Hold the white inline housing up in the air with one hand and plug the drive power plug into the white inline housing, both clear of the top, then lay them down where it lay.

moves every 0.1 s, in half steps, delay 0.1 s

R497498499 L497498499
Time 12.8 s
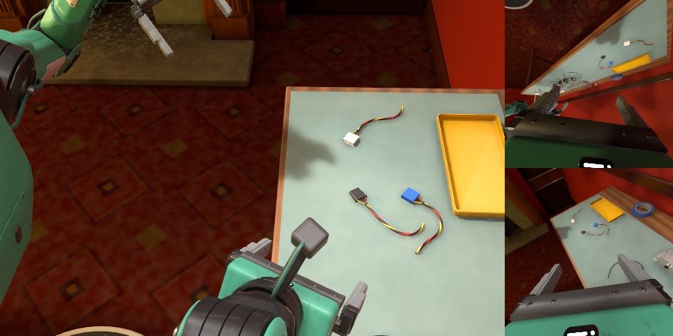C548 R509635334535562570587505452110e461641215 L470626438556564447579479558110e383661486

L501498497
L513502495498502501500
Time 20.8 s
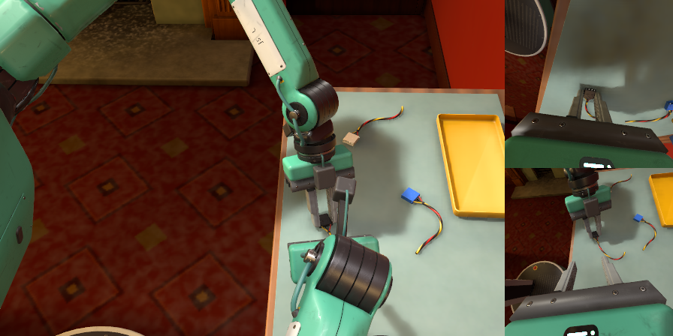C548 R516672365491577563599500515048e477649252 L520694390511591459597500525021e468582464

R507534528495482498500
R500510509
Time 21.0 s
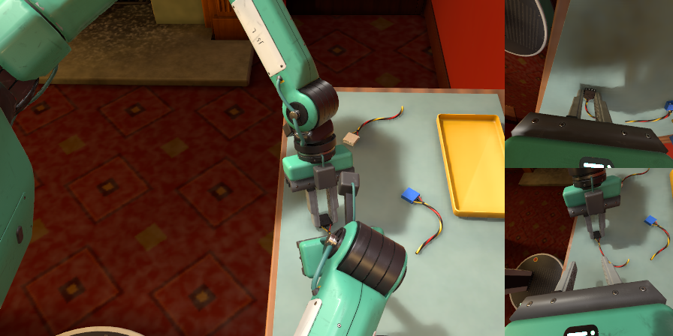C548 R517678370485579559597500525048e478649258 L520694390510590459597500525021e468582464

hold
hold
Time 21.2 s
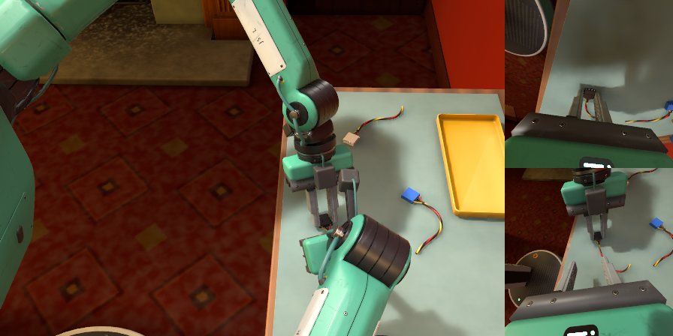C548 R517678370484579559597500526048e478649258 L520694390510590459597500525021e468582464

hold
hold
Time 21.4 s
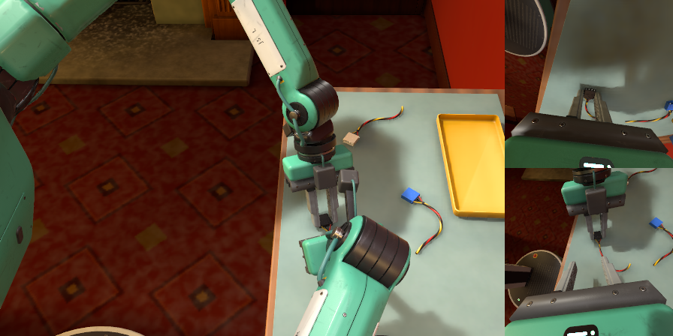C548 R517678370485579559597500525048e478649258 L520694390510591459597500525021e468582464

R499496498
hold
hold
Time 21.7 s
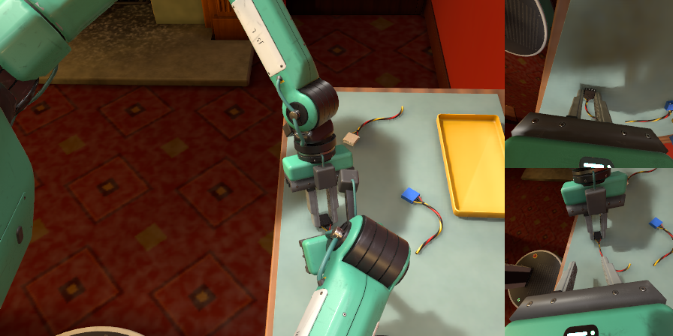C548 R517678370485579559597500525048e478649258 L520694390510591459597500525021e468582464

hold
L499500498
L499498498502500499519
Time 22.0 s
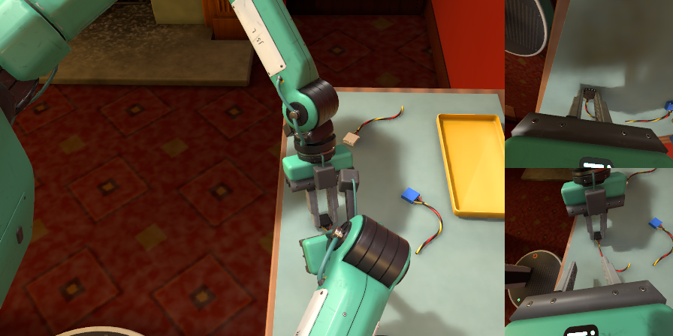C548 R517678370485579559597500525048e478649258 L520694390510591459597500525021e468582464

hold
hold
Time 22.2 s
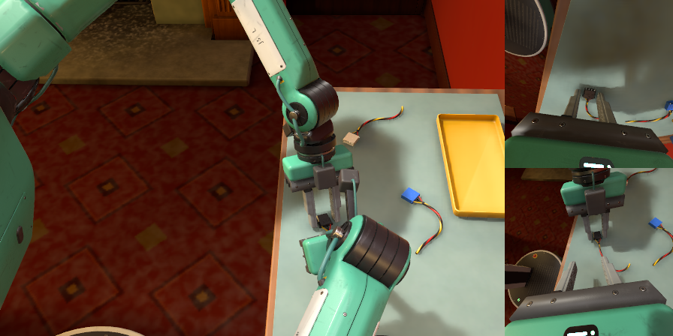C548 R518678370485579559597500525048e478649258 L520694390511591459597500525040e469582464

L497498499
L497494499500500500504
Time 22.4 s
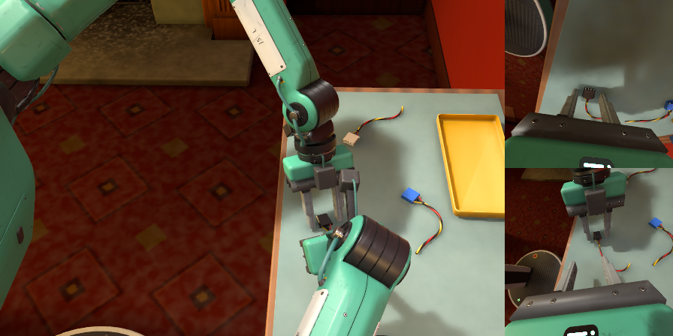C548 R518678370485579559597500525048e478649258 L520694390511591459597500525040e469581464

L497476499
L499454503500502500504
